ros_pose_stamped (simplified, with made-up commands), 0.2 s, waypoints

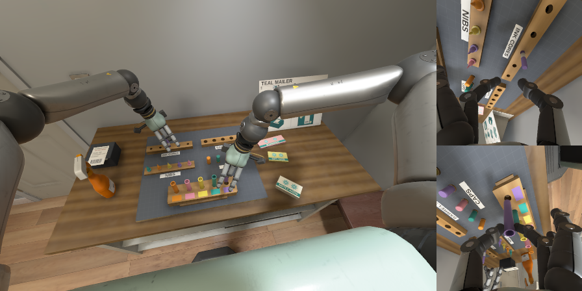R 436 -106 176, 6 26 -96, -94 34 4, 13, tips 0 -16 145, 23 78 145, 0 15 146, -23 78 146. L 682 136 153, 4 -26 -96, 94 33 -5, 29, tips 0 25 145, 23 -103 129, 0 -23 147, -23 -102 129. Base. Camera 131 -14 713, 62 -11 -78, -17 -98 0
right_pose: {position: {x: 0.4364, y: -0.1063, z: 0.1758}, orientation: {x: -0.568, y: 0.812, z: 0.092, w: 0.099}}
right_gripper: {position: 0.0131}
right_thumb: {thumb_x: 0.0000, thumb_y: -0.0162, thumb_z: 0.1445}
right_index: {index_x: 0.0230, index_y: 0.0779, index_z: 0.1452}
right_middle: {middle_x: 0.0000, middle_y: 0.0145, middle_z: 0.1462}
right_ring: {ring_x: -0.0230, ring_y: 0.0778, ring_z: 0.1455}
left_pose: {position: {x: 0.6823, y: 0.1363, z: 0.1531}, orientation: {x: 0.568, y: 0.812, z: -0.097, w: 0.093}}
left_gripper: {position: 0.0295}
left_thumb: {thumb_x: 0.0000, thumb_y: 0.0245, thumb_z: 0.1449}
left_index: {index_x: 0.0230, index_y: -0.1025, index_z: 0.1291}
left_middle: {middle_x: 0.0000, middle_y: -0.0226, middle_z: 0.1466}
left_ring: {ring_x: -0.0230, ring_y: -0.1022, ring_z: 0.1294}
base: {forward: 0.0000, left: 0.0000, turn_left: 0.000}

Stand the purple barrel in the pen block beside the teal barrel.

right_pose: {position: {x: 0.4340, y: -0.1059, z: 0.1679}, orientation: {x: -0.568, y: 0.813, z: 0.089, w: 0.094}}
right_gripper: {position: 0.0007}
right_thumb: {thumb_x: 0.0000, thumb_y: -0.0062, thumb_z: 0.1413}
right_index: {index_x: 0.0230, index_y: 0.0775, index_z: 0.1454}
right_middle: {middle_x: 0.0000, middle_y: -0.0011, middle_z: 0.1400}
right_ring: {ring_x: -0.0230, ring_y: 0.0777, ring_z: 0.1456}
left_pose: {position: {x: 0.7070, y: 0.1546, z: 0.1346}, orientation: {x: 0.567, y: 0.813, z: -0.097, w: 0.092}}
left_gripper: {position: 0.0292}
left_thumb: {thumb_x: 0.0000, thumb_y: 0.0242, thumb_z: 0.1448}
left_index: {index_x: 0.0230, index_y: -0.1024, index_z: 0.1292}
left_middle: {middle_x: 0.0000, middle_y: -0.0227, middle_z: 0.1470}
base: {forward: 0.0004, left: -0.0005, turn_left: -0.001}
